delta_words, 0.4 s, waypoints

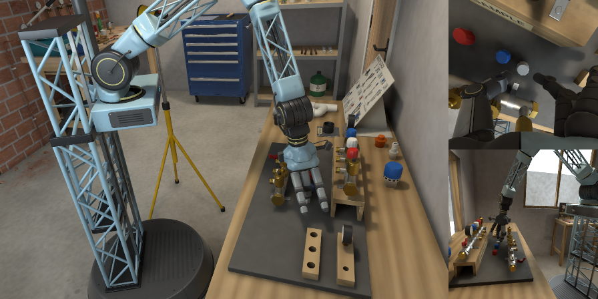R 215 658 846, 15 99 1, 6 0 -100, 41, tips 0 -33 176, 30 125 157, 0 31 178, -30 125 157. Base. Camera 733, -3 51 86, 100 7 0

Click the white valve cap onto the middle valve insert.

R right 5 down 30 away 1 open 1t500499500i500500500m500500500r500500500 B500500500
